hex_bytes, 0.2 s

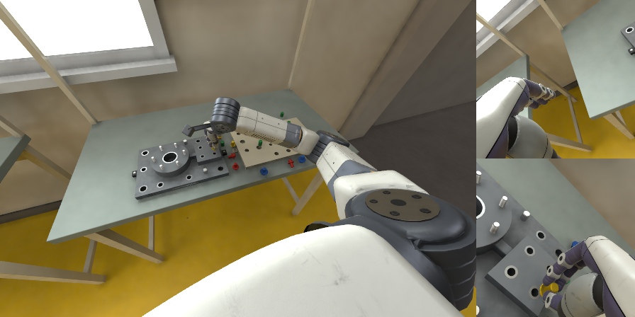R -95 448 444, 0 100 0, -47 0 88, 4, tips 15 35 124, 24 54 125, 6 55 125, -10 43 56, -22 42 51. L -504 217 19, 0 100 0, 47 0 -88, 96, tips 15 12 123, 21 -106 124, 4 -106 125, -13 -107 122, -28 -104 102. Base. Head -28 50. Camera 542, 0 77 64, 100 0 0

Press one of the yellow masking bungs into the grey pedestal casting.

8078008057FB8007F2FFF800800800800800800800800800800800800800800800800800800800800800000800800800800800800800800800800800800800800800800800800800800
